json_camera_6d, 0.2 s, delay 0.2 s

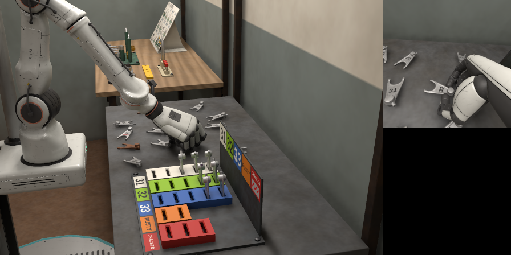R -14 63 1598, 14 68 72, 96 8 -26, 7, tips 26 44 154, 26 84 156, 9 62 98, -14 57 88, -30 57 79. Base. Camera 665, -2 -92 -38
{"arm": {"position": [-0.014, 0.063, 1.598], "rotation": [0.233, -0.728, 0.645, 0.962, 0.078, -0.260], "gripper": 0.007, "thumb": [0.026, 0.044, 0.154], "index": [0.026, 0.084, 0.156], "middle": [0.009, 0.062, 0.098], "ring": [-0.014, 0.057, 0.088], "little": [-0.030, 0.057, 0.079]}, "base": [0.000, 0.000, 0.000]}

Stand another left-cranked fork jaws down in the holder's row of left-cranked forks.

{"arm": {"position": [-0.009, 0.052, 1.589], "rotation": [0.194, -0.720, 0.667, 0.967, 0.027, -0.252], "gripper": 0.000, "thumb": [0.025, 0.055, 0.150], "index": [0.027, 0.075, 0.151], "middle": [0.009, 0.062, 0.092], "ring": [-0.014, 0.059, 0.081], "little": [-0.030, 0.059, 0.074]}, "base": [0.000, 0.000, 0.000]}
